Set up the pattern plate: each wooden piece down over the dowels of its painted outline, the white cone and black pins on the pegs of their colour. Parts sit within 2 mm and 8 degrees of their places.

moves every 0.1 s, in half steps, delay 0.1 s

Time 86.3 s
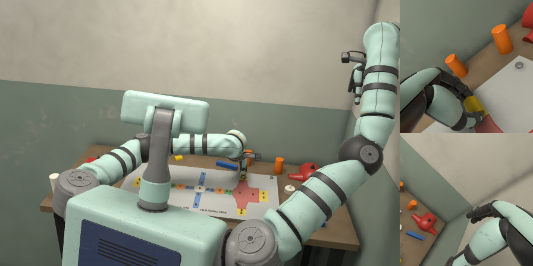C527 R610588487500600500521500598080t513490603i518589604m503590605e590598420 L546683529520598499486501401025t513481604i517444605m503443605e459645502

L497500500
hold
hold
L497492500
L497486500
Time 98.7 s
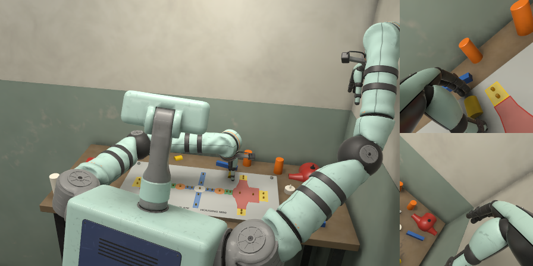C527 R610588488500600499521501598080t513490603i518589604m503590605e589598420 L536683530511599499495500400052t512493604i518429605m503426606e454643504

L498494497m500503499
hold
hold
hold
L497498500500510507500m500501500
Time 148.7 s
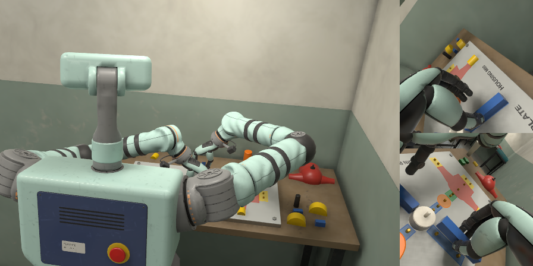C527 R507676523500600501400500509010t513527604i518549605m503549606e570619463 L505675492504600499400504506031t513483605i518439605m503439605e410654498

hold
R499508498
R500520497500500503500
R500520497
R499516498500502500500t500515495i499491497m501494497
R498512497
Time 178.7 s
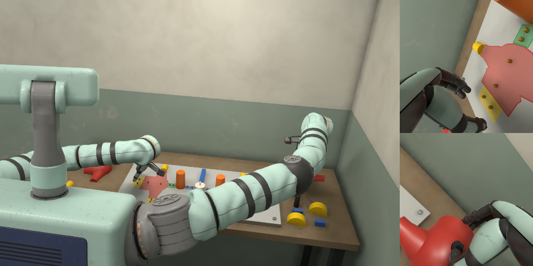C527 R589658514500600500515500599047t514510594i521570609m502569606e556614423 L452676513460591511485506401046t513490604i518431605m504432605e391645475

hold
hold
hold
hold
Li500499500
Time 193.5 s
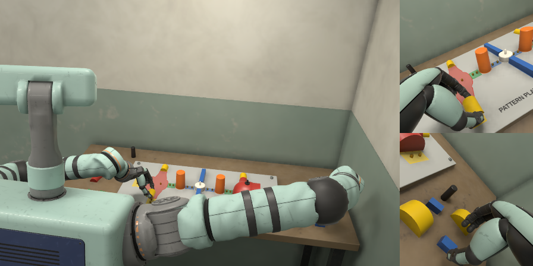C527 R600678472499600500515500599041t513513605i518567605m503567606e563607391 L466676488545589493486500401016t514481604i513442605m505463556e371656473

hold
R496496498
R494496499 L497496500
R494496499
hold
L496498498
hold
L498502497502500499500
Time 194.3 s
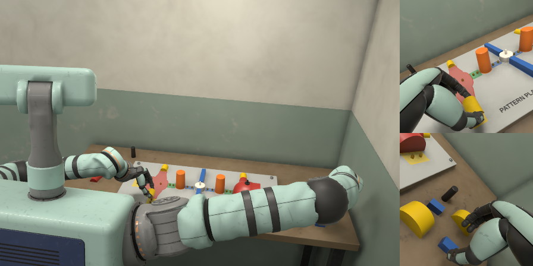C527 R599678472499600500515500599041t513513605i518567605m503567606e563607391 L466676488545589493486500401016t514481604i513442605m505463556e370656473

L498514497
L499520498502500499500
R498496497500498500500 L499518498502500499500
L496514498t499496499
L496512498
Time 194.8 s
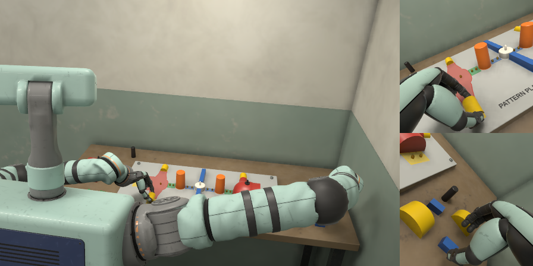C527 R599678472499600500514500599041t513513605i518567605m503567606e563607391 L466681488545589494486501401016t514481604i513442605m505463556e369659472

R497496500 L499508498
L499506498
L498506497t500496500i501506499
Li501505499
Li501506499
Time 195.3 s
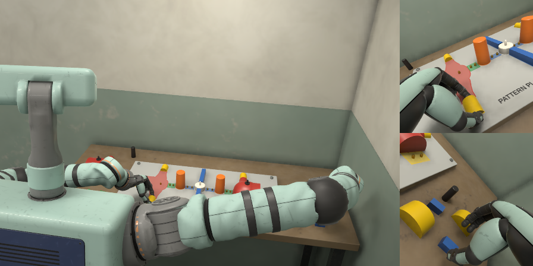C527 R599679472499600500514500599041t513513605i518567605m503567606e563607391 L466683488545589495486501401016t514481604i513442605m505463556e369660471

Lt500495499i501507498
L499498498t500494499i501509498m500500499
R498502497t500506500i500495500m500495500 Lt499497499i500504499
R499514496 Lt499500500i500499500m500500501
R499522496500500497500i500494500m500494500 Lt500501500m500500501
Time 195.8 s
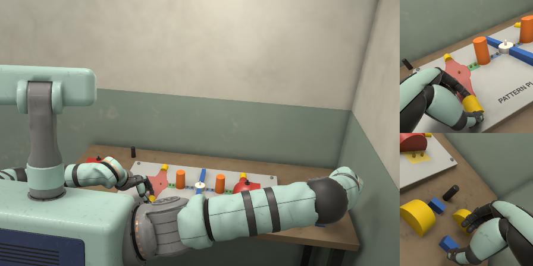C527 R599680472499600500514500599034t513516605i518563606m503563606e563607391 L466683488545589494486501401016t514481604i513441605m505463555e369660471

R498524494t500505500i500494500m500494500 Lt500502500i500498500
R498520494t500505500i500494500m500494500 L499494498t500503500i500498500
R498514497t500506500i500494500m500494500 L499490498t500504500i500497500
R499510498t500506500i500494500m500494500 L498480497t499508500i500493500m500500502
R497504500t500505500i500494500m500494500 L496470498m500501504
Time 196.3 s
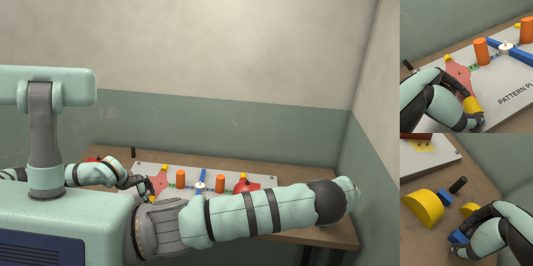C527 R600687471500600500514500599018t513524605i518554606m503554606e563609393 L466682488545589495486501401023t514485604i513436605m505463556e369660472

R496500498t500506500i500494500m500494500 L497468500i500495500m500500504
Rt500506500i500494500m500494500 L499474498m500500504
Rt500504499i500497499m500498499 L498480497
Rt500509497i500495498m500498498
Rt501514494i500492496m501496497 L499496498
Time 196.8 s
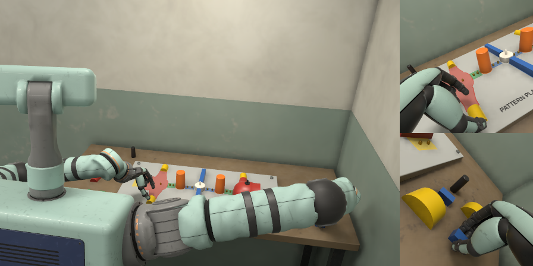C527 R600687471500600500514500599011t513526605i518550606m503550606e563609393 L466676488545589495486501401030t513490604i513432605m505463562e370657473

Rt501516494i499491496
Rt501514495
Rm500495498
Ri500491497
Lt500501500i500499500
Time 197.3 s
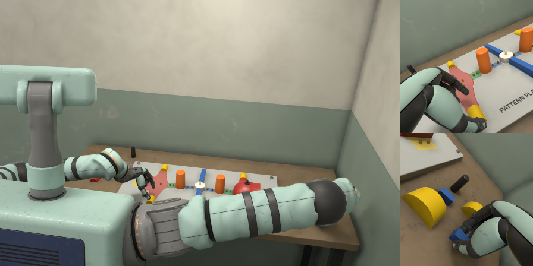C527 R600687471500600500514500599010t513528604i517550605m504550605e563609393 L466676488545589495486501401030t513490604i513432605m505463562e370657473

Lt500505501i500494501
Lt500512501i500487501
Lt500517500i500483499
Lt500515498i500487497
hold
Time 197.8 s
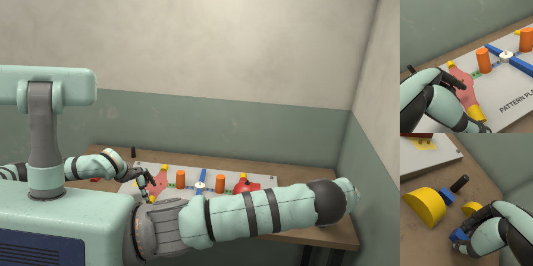C527 R600687471500600500514500599010t513528604i518550605m504550605e563609393 L466676488545589495486501401055t513506604i513414605m505463562e370657473

Lt500504499
hold
hold
hold
R499488498 L491496504501504502500t500492500i500505499
R497480500 L484496512502510503500t500489497i500511492
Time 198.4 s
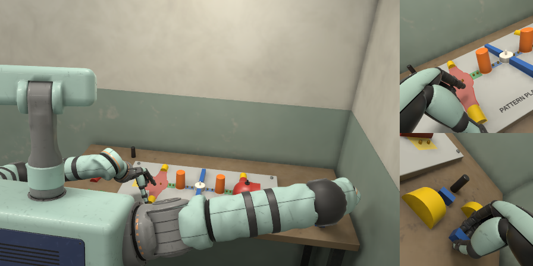C527 R600686471500600500514500599010t513528604i518550605m504550605e563609393 L466676489545589494484501401057t513508604i513415605m505463562e369657473

R493466500 L476494518501516504500t500488493i500512490
R487454502 L470494523500520507500t500488488i500510487
R472444509 L465494529502524509500t500488489i501509492
R450440517 L461494535503528508500t500492496i500503499
R431444528500498500500 L458492537504530509500t499498500i500501500
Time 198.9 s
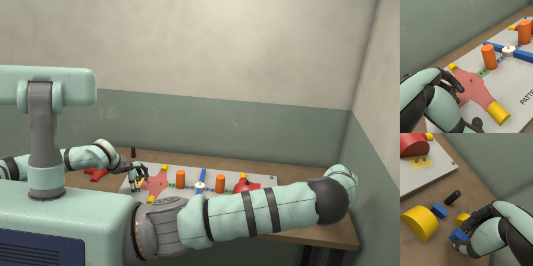C527 R594675474501600500514500599010t513528604i518550605m504550605e562605388 L457676496537592487464502407028t513489592i513433592m505463562e359652474

R415450534 L458492537504530509500t500498499i500503499
R409456536 L458492537504530509500t500501499i500499499
R408460537 L458494537504530509500t501496497i501504498m500500498
R408462537501498502500 L458494537506532508500t500498499i500502500m500500501
R408462537 L457492535506532508500t500498499i500502499m500500501
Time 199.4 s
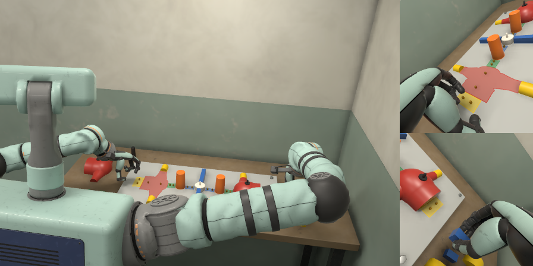C527 R569663484501600501513499599010t513528604i518550605m504550605e562603389 L445675507524596483438501421024t513486591i514436591m505463561e350647474

R406464538498498501500 L457492535507530510500t500496499i500504499m500500499
R406464538e495492544 L458494534509530508500t500500499i500501500m500500501
R406466538501498502500 L457494535508530507500t500498500i500503500m500500499
R403468538 L457494535508530507500t500500501i499498501m500500501
R405480537 L458494534509530506500i500499501
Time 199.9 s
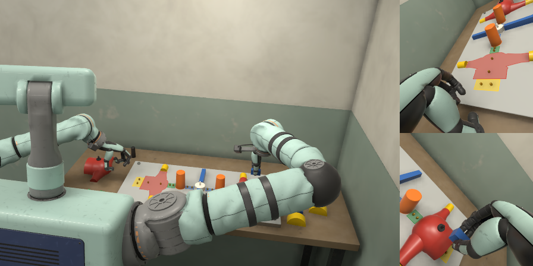C527 R544655495501600501511499599010t513528604i518550605m504550605e561601401 L433674517512598484418501443020t513484590i514439591m505463562e347643473

R403488538500498500500 L458494534509530506500
R405504537 L457494535509530506500
R409524536501498502500 L458494534509530506500
R425550530 L458492534511530504500
R443570521 L458492534511530504500
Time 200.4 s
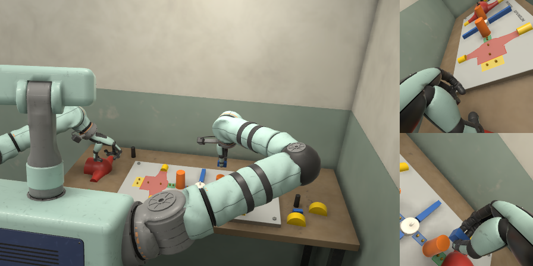C527 R519660506500600500510500599010t513528604i518550605m504550605e556603419 L421673528504599491405501470021t513484591i514437592m505463562e348642474

R466570511500498500500 L459494531511530504500
R485562504e491520527 L459494531511530504500
R494544499e493516518 L465492527510526503500
R498526497 L473494521507520502500
R500512497 L480496513506512501500
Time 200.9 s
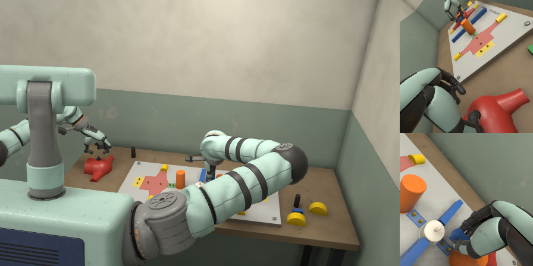C527 R514675508500600500509500600010t513528604i518550605m504550605e554609426 L411672537500600499400500495021t513484591i514437592m505463562e353640476

L486496508503508500500
L492496503501504502500
hold
hold
hold
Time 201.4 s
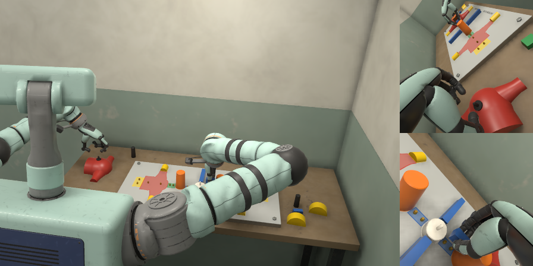C527 R514676508500600500509500600010t513528604i518550605m504550605e554609426 L410672538500600500400500499021t513484591i514437592m505463562e354639477

hold
hold
L499498496
hold
R500496497
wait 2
R499510496502500499500
R498520494503500498500
R496520495
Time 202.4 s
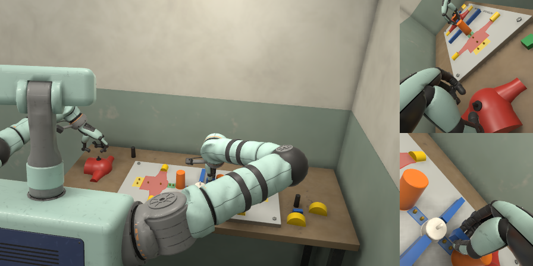C527 R515678508501600501509499600010t513528604i518550605m504550605e554610426 L410672538500600500400500499021t513484591i514437592m505463562e353639477

R498518497
R499512496
R500508497
R499506498
R499506498
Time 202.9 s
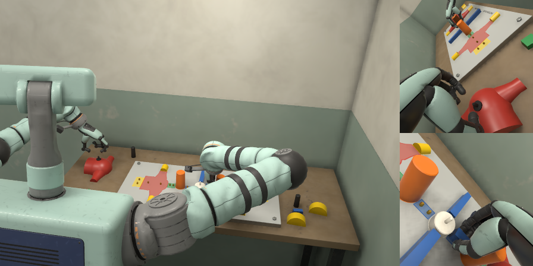C527 R514682507501600502509498600010t513528604i518550605m504550605e554613427 L410672538500600500400500499021t513484591i514437592m505463562e353639477

hold
hold
Rt502514496 Lt498500503
Lt499498503
Lt499499503
Lt499501503
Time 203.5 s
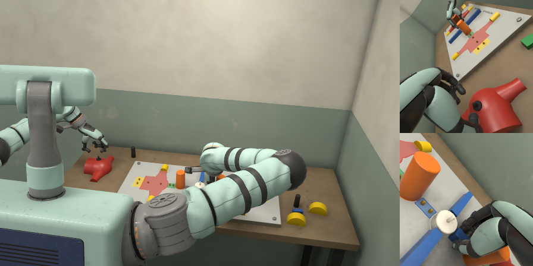C527 R514683507501600502509498600010t514528605i518550605m504550605e554613427 L410672538500600500400500499021t512484595i514437592m505463562e353639477

Lt498502503
Lt498503503
Lt498503503
Lt498504502
Lt498504502
Lt499504502
Lt499503502
Lt499504502
Rt501511497i499493498m500496499 Lt496506502
Rt500504499i500498499m500499499 L500498497t496506502
Rt500499500i500501500m500501500 L502500499t497505501
Rt500499500i500501500m500501500 L502502499t498505501
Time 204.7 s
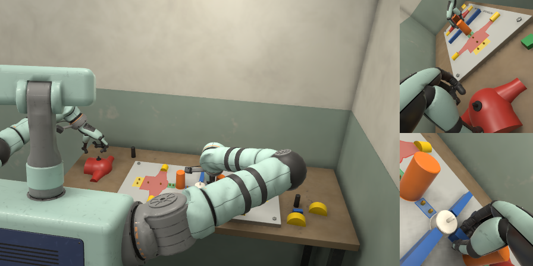C527 R514683507501600502509498600012t513527605i518551605m503551605e554613427 L410672538500600500400500499035t504498603i514437592m505463562e354639477

R499496498t500498500i500502500m500502500 L502502499t499504501
R499492498t500498500i500502500m500503500 L500502497t499504501
R499484498t500494500i500506500m500506500 L500502497502498499500t499504500
R498474497t500492500i500508500m500509500 L500502497t499505500
R499466496i500507500m500507500 L499504496t499505499
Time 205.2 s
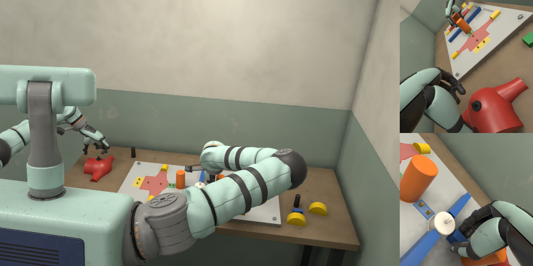C527 R514680507501600502509498600024t513521605i518557605m503557605e554612426 L411674538500600501400500498042t503505603i514437592m505463562e354640476

R500468497 L499506496t500504499
R499474498 L499508498
R499484498 L499510498
L498510497
L498512497
